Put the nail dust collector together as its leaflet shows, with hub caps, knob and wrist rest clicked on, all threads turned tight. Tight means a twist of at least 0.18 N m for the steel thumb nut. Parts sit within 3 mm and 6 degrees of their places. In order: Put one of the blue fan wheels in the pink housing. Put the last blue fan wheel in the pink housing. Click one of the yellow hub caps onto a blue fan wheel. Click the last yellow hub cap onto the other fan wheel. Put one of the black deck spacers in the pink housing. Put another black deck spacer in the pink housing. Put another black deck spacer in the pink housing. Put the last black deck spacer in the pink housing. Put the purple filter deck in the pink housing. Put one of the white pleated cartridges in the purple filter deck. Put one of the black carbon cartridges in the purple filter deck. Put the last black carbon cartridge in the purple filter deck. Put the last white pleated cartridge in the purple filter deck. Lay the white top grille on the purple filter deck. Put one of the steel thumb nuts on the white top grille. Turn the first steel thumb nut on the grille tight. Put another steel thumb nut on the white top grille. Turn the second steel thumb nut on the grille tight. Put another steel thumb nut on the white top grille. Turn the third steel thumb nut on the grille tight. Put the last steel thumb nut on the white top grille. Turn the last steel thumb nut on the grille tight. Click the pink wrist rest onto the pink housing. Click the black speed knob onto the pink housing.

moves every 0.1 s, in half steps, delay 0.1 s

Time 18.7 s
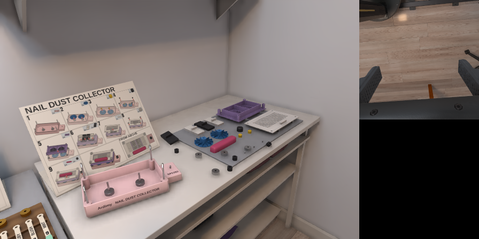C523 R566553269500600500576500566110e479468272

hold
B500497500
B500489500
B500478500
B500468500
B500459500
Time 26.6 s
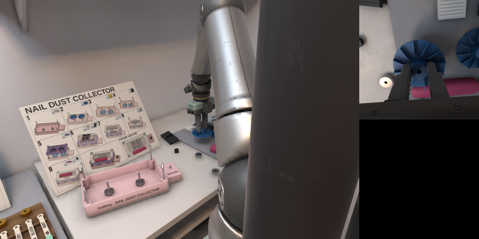C523 R514600468500600501576500565023e521492389

R415472418
R414480416
R414482416
R413482418
R414482416
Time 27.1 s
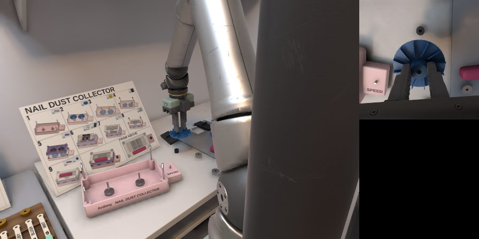C523 R490593445500600500576500565023e511481374

R414484416
R414484416
R411482416
R413482418
R413484418
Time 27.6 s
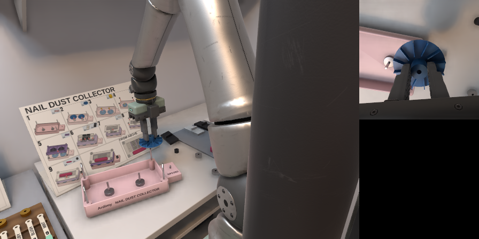C523 R465589422500600500576500565023e505475360

R413484415
R414488416
R425506428
R439530442
R463556464
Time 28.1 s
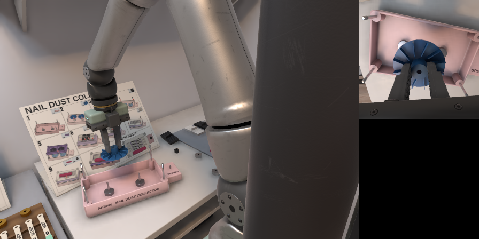C523 R443588401500600500576500565023e497475354

R483572486e470522532
R496566498
R500548500
R501524499
hold
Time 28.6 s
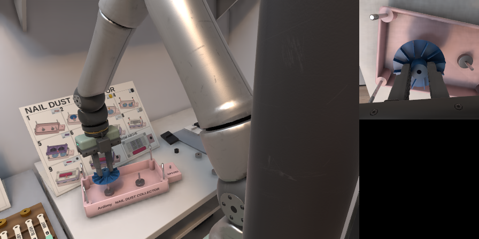C523 R439603397500600500576500565023e491480361

hold
hold
hold
R500504500
R500508500
R500510500
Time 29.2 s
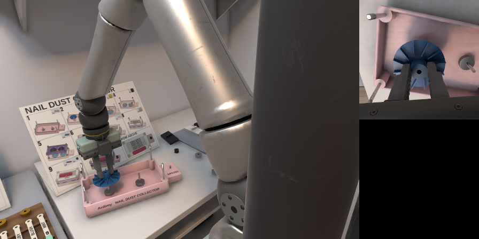C523 R439604397500600500576500565023e490480361

R499510499
R499510499
R500510500
R501510501
R500512500
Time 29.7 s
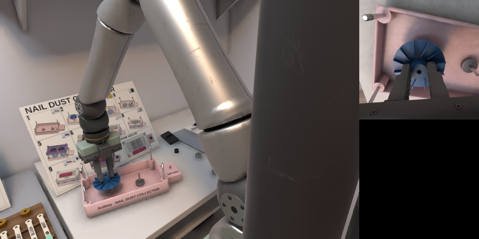C523 R439607397500600500576500565023e489482362

R500510500
R500510500
R500510500
R500510500
R500510500
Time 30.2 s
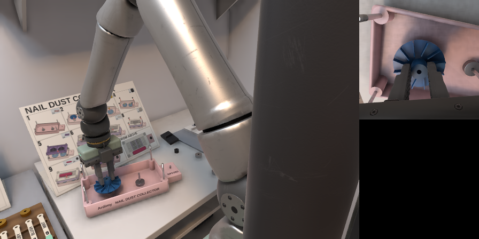C523 R439610397500600500576500565023e487483363

R500510500
R500510500
R500510500
R500510500
R500510500
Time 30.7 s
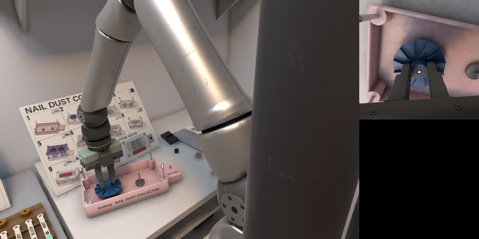C523 R439613397500600500576500565023e486484365

R500510500
R500510500
hold
hold
R500500500500500500511
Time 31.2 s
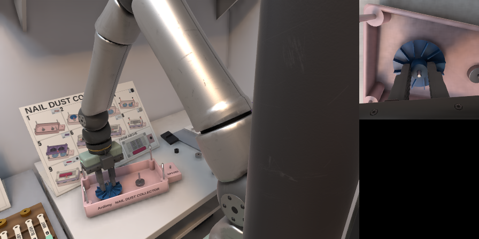C523 R439615397500600500576500565023e485485365

hold
hold
hold
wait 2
R500476500
R501450501500500500504
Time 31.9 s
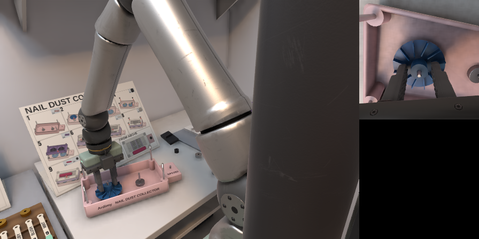C523 R439614397500600500576500565034e486484364

R511424512
R525414526
R553434549
R576466571
R587488585
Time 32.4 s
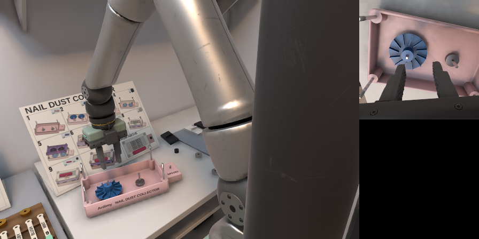C523 R448596405500600500576500565038e499477360

R590498585
R590502585
R590502585
R589500584
R589502584
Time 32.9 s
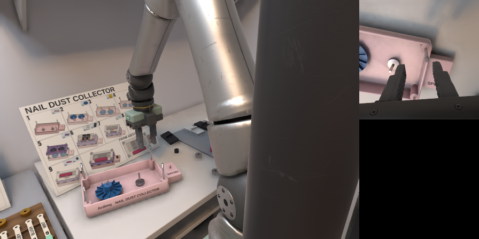C523 R473595429500600500576500565038e508479369

R590500585
R590500585
R589502584
R587502585
R590500585
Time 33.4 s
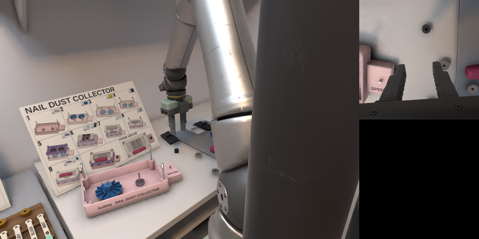C523 R498595452500600499576501565038e517486382

R590500585
R589502584
R587502585
R589506584
R586514581
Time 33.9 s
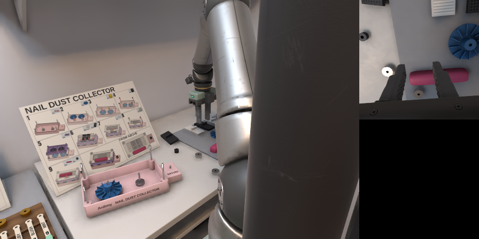C523 R523595475500600499576501565038e528499396

R569532567
R549548548
R525552523
R510544507
R500524500
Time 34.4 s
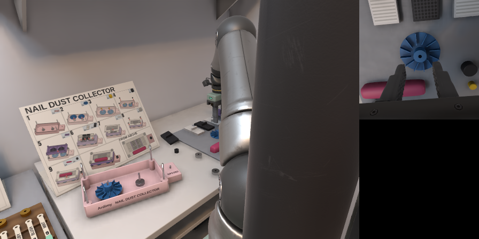C523 R538606488500600499576501565038e533513406

R499508501
hold
hold
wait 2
R499500499
hold
